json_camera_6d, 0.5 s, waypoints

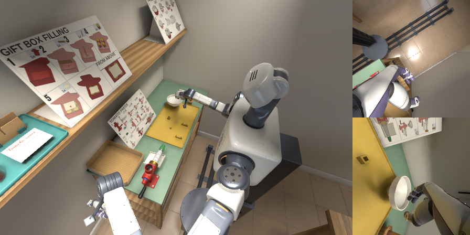R 43 -174 1468, 18 11 98, -93 -30 21, 29, tips 15 25 124, 23 69 125, 6 69 125, -10 40 66, -22 39 60. L -330 369 662, -83 30 48, -51 -75 -41, 43, tips 16 -18 125, 24 -75 125, 6 -75 125, -10 -40 66, -21 -39 59. Base. Camera 1891, 6 -70 -72
{"right": {"position": [0.043, -0.174, 1.468], "rotation": [-0.314, 0.948, -0.051, -0.932, -0.297, 0.207], "gripper": 0.029, "thumb": [0.015, 0.025, 0.124], "index": [0.023, 0.069, 0.125], "middle": [0.006, 0.069, 0.125], "ring": [-0.010, 0.040, 0.066], "little": [-0.022, 0.039, 0.060]}, "left": {"position": [-0.330, 0.369, 0.662], "rotation": [-0.239, 0.585, -0.775, -0.510, -0.755, -0.412], "gripper": 0.043, "thumb": [0.016, -0.018, 0.125], "index": [0.024, -0.075, 0.125], "middle": [0.006, -0.075, 0.125], "ring": [-0.010, -0.040, 0.066], "little": [-0.021, -0.039, 0.059]}, "base": [0.000, 0.000, 0.000]}

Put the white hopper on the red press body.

{"right": {"position": [0.049, -0.145, 1.533], "rotation": [-0.319, 0.946, -0.050, -0.931, -0.303, 0.201], "gripper": 0.030, "thumb": [0.015, 0.024, 0.125], "index": [0.023, 0.069, 0.125], "middle": [0.006, 0.069, 0.125], "ring": [-0.010, 0.040, 0.066], "little": [-0.021, 0.039, 0.060]}, "left": {"position": [-0.329, 0.369, 0.662], "rotation": [-0.238, 0.584, -0.776, -0.510, -0.755, -0.412], "gripper": 0.043, "thumb": [0.015, -0.018, 0.125], "index": [0.024, -0.075, 0.125], "middle": [0.006, -0.076, 0.125], "ring": [-0.010, -0.040, 0.066], "little": [-0.021, -0.039, 0.059]}, "base": [0.000, 0.000, 0.000]}
